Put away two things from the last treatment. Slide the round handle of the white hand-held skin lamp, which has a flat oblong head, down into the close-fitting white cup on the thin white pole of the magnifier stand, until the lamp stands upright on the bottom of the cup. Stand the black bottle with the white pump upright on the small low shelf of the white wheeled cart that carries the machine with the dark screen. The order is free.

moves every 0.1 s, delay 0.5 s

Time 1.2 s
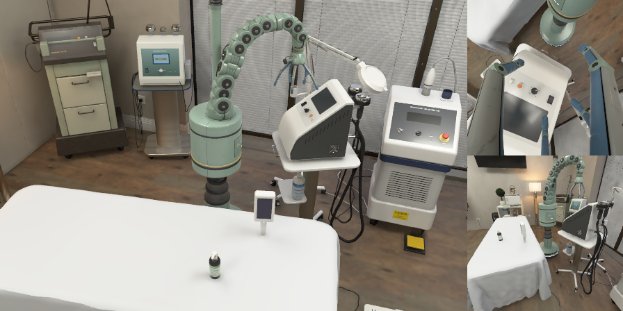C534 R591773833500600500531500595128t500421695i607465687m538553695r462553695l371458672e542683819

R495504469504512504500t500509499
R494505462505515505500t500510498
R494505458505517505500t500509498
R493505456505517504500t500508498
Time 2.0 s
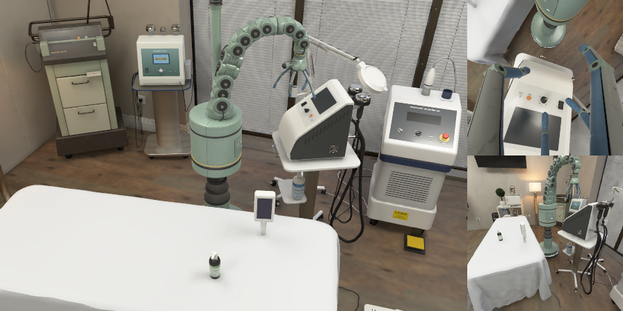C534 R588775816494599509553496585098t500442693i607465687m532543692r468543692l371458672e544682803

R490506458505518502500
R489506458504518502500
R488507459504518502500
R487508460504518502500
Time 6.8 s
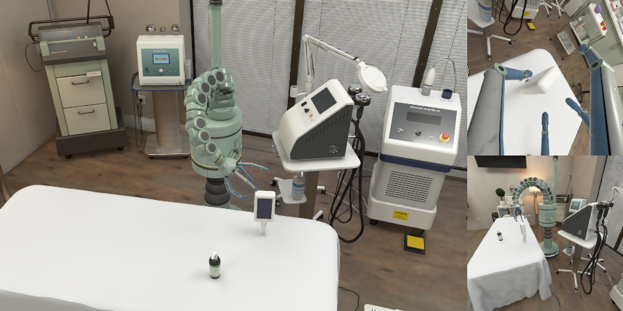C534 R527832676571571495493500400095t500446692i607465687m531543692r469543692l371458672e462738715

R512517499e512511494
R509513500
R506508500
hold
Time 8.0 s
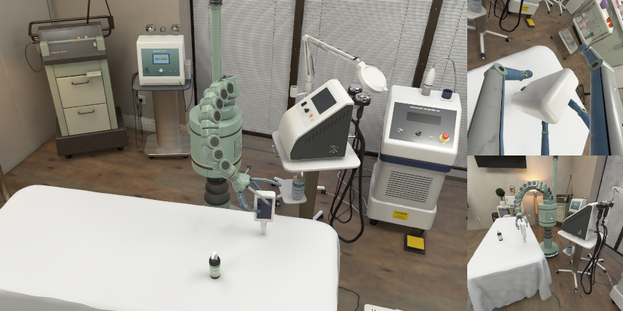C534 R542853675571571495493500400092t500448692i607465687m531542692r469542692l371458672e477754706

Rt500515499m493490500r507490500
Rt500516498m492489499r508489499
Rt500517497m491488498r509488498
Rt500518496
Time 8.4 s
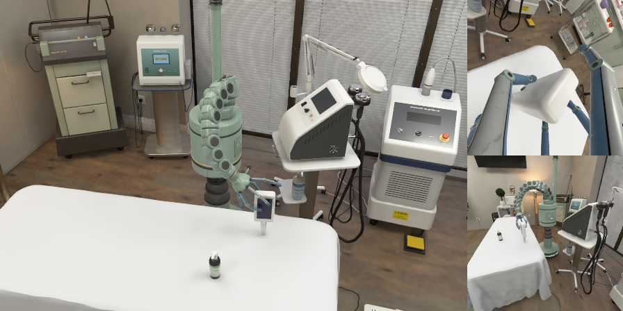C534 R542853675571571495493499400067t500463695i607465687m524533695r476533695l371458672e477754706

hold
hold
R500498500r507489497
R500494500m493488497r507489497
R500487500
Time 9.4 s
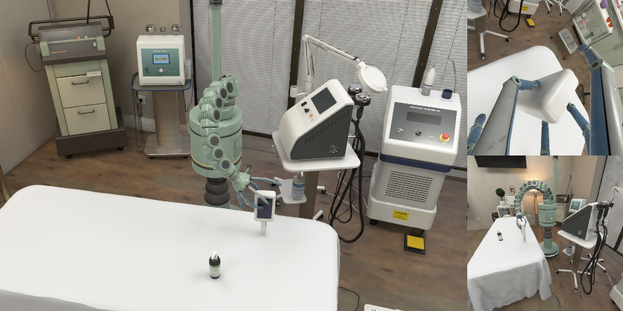C534 R542851675570571495493499400047t500474696i607465687m519526697r481526697l371458672e477753707

R500493500
hold
hold
hold
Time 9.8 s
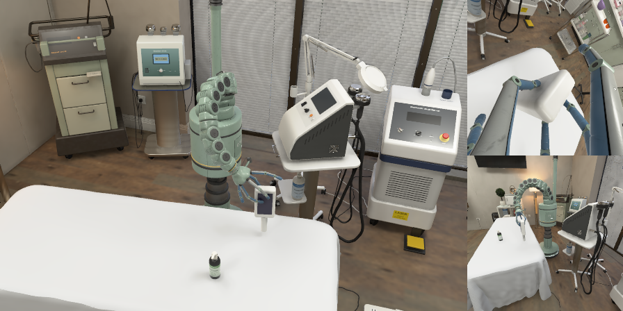C534 R542842675570571494493499400047t500474697i607465687m518525696r482525696l371458672e475745708

Rt500527490m490487497r510487497
Rm489485495r511485495
hold
Rt500525491m488484495
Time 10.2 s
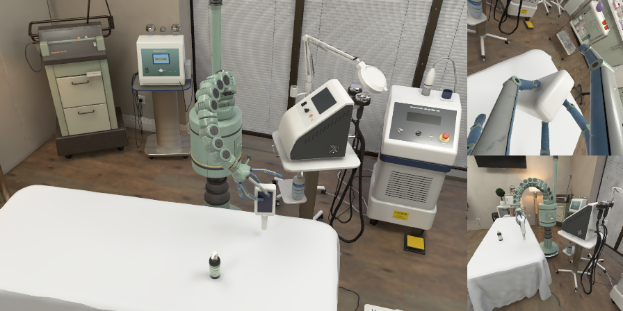C534 R542839675570571495493499400047t500474697i607465687m518525697r482525696l371458672e474742709

hold
Rt500526491
Rm489485495
hold
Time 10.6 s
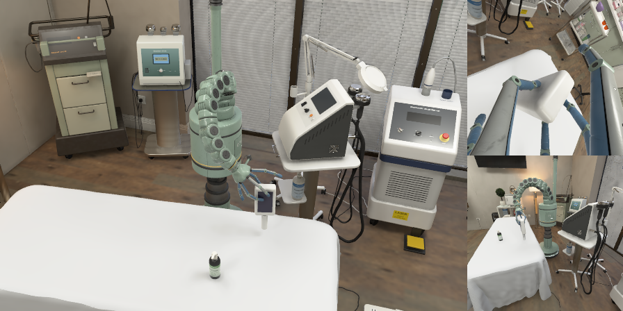C534 R542839675571571495493499400046t500475696i607465687m518525697r481526697l371458672e474742709

hold
R504494505500498500500
R510488512500495500500
R517479519500491500500
R521472525501489500500
R524468531501487500500
R526466534501486500500
R526464535501487500500
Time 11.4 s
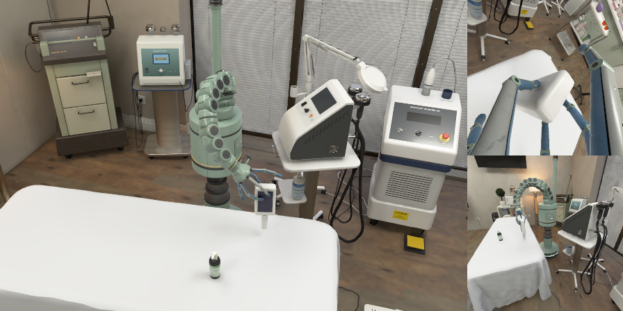C534 R543838676571571496495499400046t500474696i607465687m518525697r482525696l371458672e475740709

R525465536501487500500
R524464537500487500500
R523465538501488500500
R523465539501488499500
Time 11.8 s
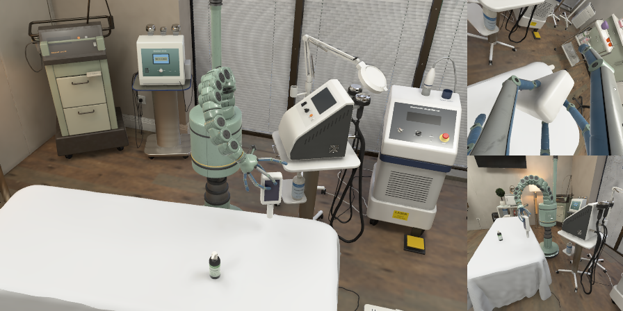C534 R552826689570571508512500401046t500474696i607465687m518525697r482525696l371458672e481728712

R522465539501489499500
R521465539501489500500
R520465540501490500500
R519467541500490499500
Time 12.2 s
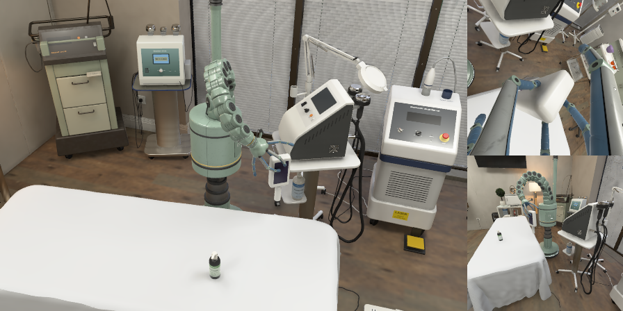C534 R561813703566572519528500404046t500474696i607465687m518525697r482525696l371458672e488718717

R518466542500490499500e516476526
R517467543501490499500e517477526
R516468544502490499500
R515469545502491499500
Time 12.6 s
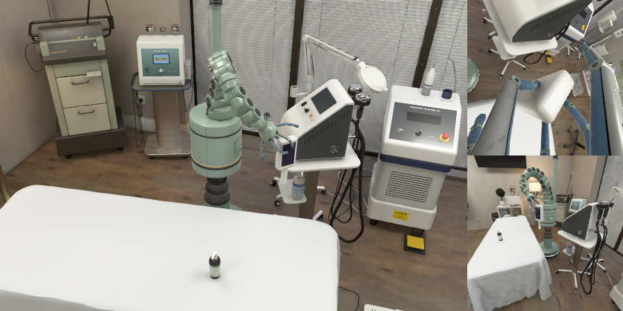C534 R571797723561573531544501410046t500474696i607465687m518525697r482525696l371458672e497703729

R515469545501491499500
R515470546501491499500
R513472547501491500500
R513472547501491499500
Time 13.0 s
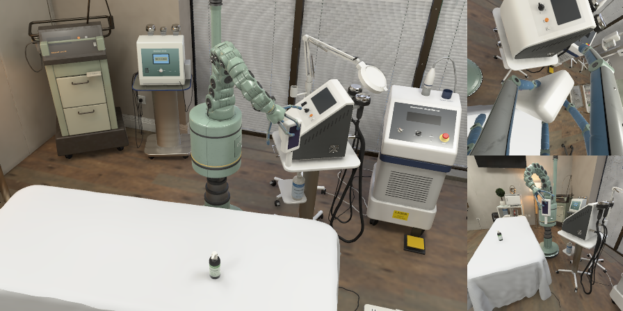C534 R578785739557573537555500416046t500474696i607465687m518525697r482525696l371458672e503695738

R513473548501491499500
R512475549501491500500
R512476549501491499500
R511477550501491499500
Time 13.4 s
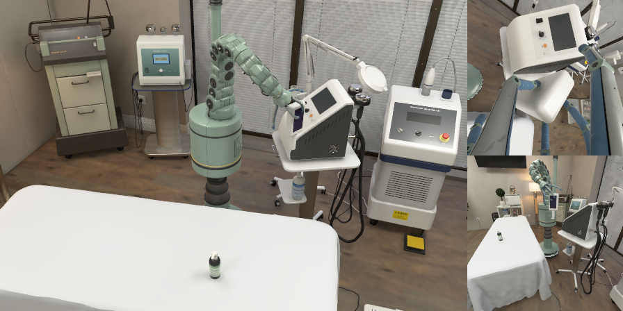C534 R583772759552573545565500424046t500474696i607465687m518525697r482525696l371458672e507687751

R511478550501491499500
R511479551501492499500
R510480552501492499500e512494528
R509482552502492499500e513495528
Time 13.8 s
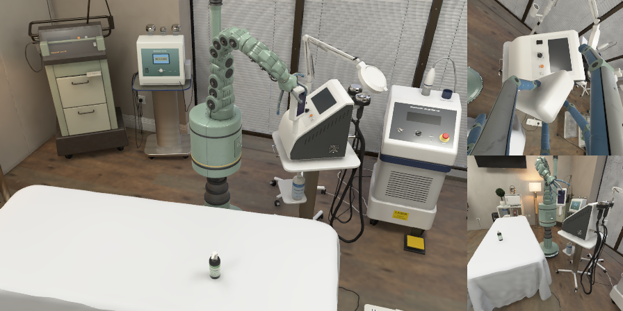C534 R589760783544573552576500434046t500474696i607465687m518525697r482525696l371458672e513680767

R509484552502492500500e513497526
R508486552501492500500
R508487553501492499500
R509488555502492499500
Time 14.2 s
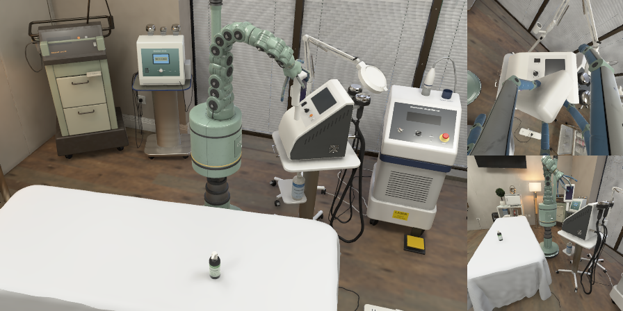C534 R593752802539573556582500443046t500474696i607465687m518525697r482525696l371458672e516677776

R508490554502493500500
R507493554501493500500
R507494555501494499500
R507498556501494499500
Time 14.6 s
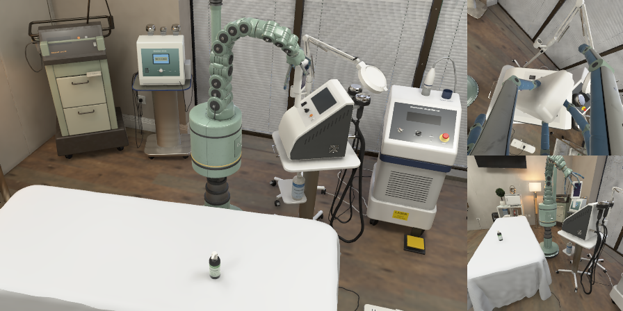C534 R596745825531573561589501453046t500474696i607465687m518525697r482525696l371458672e522675789

R507500555501495500500
R507502555500495500500
R507504555501496499500
R507508555501497499500
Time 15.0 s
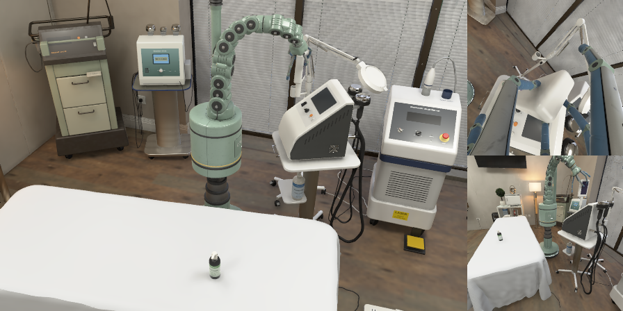C534 R598741849524573564593501464046t500474696i607465687m518525697r482525696l371458672e528676800

R507510553501497499500
R506512553501497499500
R506515552
R505517552502499499500
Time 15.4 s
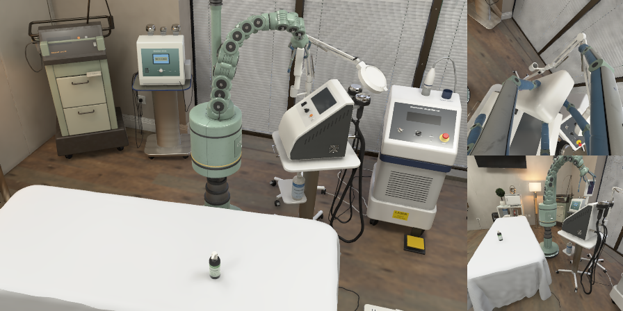C534 R601741877517574565596501473046t500474696i607465687m518525697r482525696l371458672e538680816

R505518551502499499500
R504518549503498498500
R503518544
R503517533503500499500
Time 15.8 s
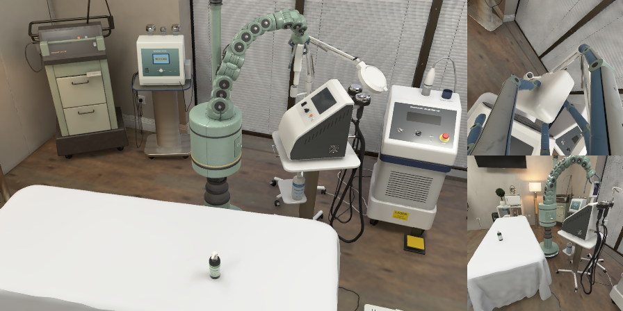C534 R602746898514575565597501478046t500474696i607465687m518525697r482525696l371458672e544686826

R504514523503500498500
R503512511
R503511503e503509502
R503506499e502506499
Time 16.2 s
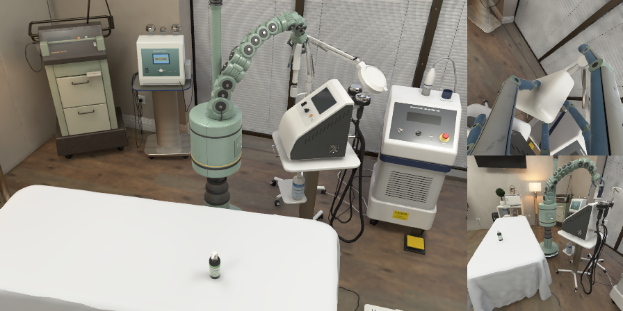C534 R603753920512574566598501481046t500474696i607465687m518525697r482525696l371458672e551696837

Re501502499
hold
R502499499
hold
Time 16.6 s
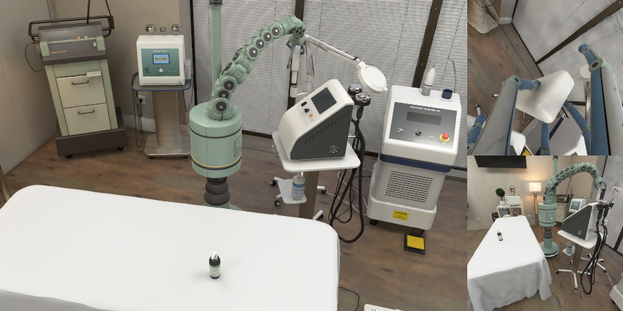C534 R603760932513572568598500482046t500474696i607465687m518525697r482525696l371458672e554703843

hold
R500503499
R500508497
R500510497
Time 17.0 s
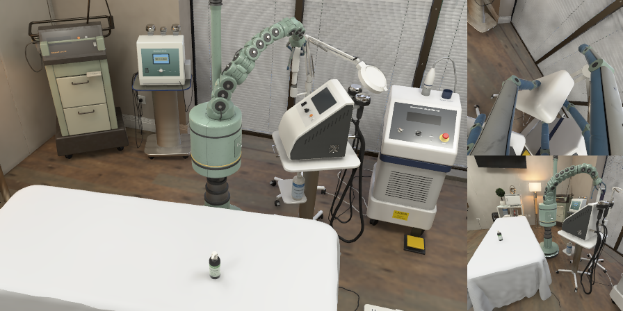C534 R604762932513572568598500481046t500474696i607465687m518525697r482525696l371458672e554704843

R500509499
R499511500
R499513500
R499515499
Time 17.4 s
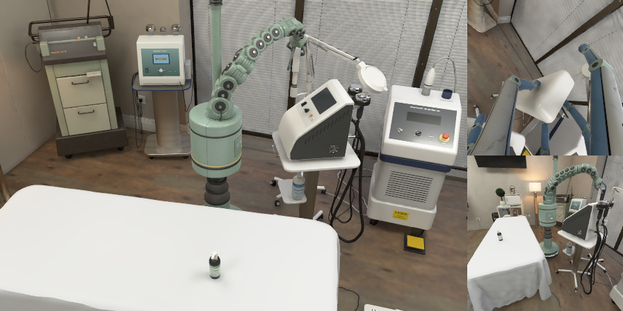C534 R604763931513572568598500481046t500474696i607465687m518525697r482525696l371458672e554705843

R500516499
R500516499
R500515500
R499515500
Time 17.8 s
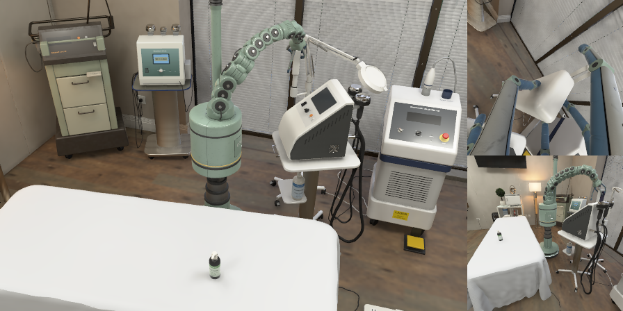C534 R604767931513572568598500481046t500474696i607465687m518525697r482525696l371458672e554706844

R499515499
R500511499
R500507500
R500505500
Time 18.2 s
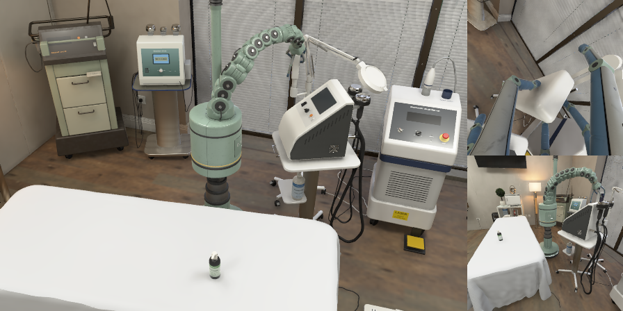C534 R604774931513572568598500481046t500474696i607465687m518525697r482525696l371458672e553709845

R499504500
R500502500
hold
hold
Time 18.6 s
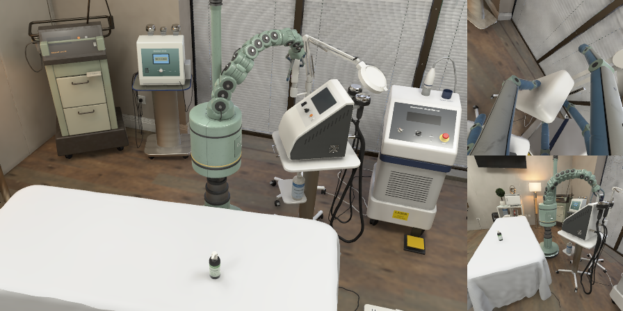C534 R604781931513572568598500481046t500474696i607465687m518525697r482525696l371458672e553711846

hold
Rt500487500m509513501r491513501l516505511
Rm510514502r490514502l517505511
Rt500487500m511516502r489516502l517505511
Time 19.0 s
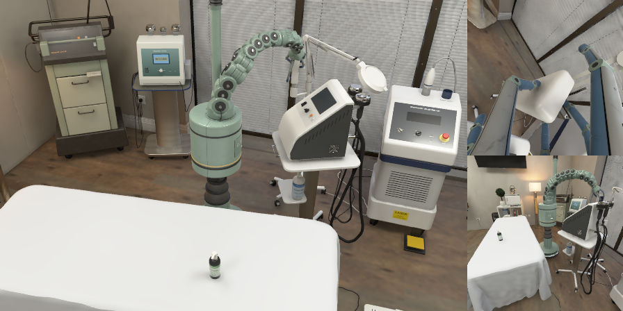C534 R604782931513572568598499481046t500474696i607465687m518525697r482525696l371458672e553712847

R500501500t500487499m507510499r493510499l518506509
Rt500490497m504506497r496506497l518506508
Rt500490497m504506497r496506497l517505507
Rt500489498m504506497r496506497l513504505
Rt500491499m503504497r498503497l511503503
